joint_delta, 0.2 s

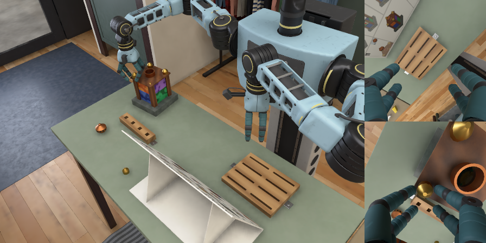R joints 78 114 -81 108 -85 86 46, 289 -557 166, 1 1 -100, -61 79 0, 27, tips 18 -22 131, 19 21 132, -19 20 131, -19 -20 131. L joints 98 29 -75 135 -71 98 -33, 252 51 251, 0 0 -100, -78 -63 0, 79, tips 19 48 131, 19 -48 131, -19 -48 131, -19 48 131. Torso joints 730. Base. Camera 802 453 895, -44 -60 -67, -75 65 -10

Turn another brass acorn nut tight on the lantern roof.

R511515488521500503154501t500500500i500500500m500500500r500499500 L499500498501497499500501t500500500i500500500m500499500r500501500 T501 B500500500
